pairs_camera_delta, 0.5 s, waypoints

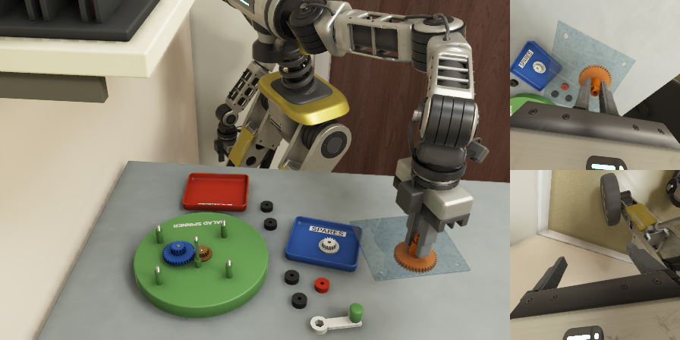R -93 -11 1873, 0 82 58, 45 52 -73, 110. L 242 108 790, 0 82 58, 34 54 -77, 16. Base. Camera 1532, 0 -82 -58

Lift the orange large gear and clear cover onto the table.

R: position x=-1 y=+0 z=+0 rotation rx=-0.1 ry=+0.2 rz=+0.6 | L: position x=+34 y=+59 z=+33 rotation rx=-0.1 ry=+0.2 rz=+0.1 grip=-16 | base forward=+0 left=+0 turn_left=+0.0
